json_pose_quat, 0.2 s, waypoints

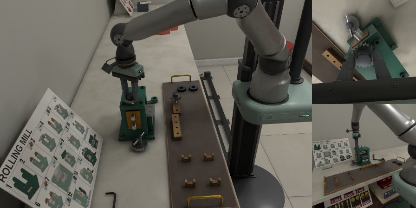R 149 -555 211, 0 0 -100, -56 -83 0, 33. Base. Camera 973 -439 718, -83 -3 -56, 1 100 -7
{"arm": {"position": [0.149, -0.555, 0.211], "rotation": [0.002, -0.957, 0.291, 0.001], "gripper": 0.033}, "base": [0.000, 0.000, 0.000]}

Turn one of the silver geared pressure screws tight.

{"arm": {"position": [0.149, -0.555, 0.212], "rotation": [0.001, -0.988, -0.154, 0.001]}, "base": [-0.001, 0.000, 0.000]}
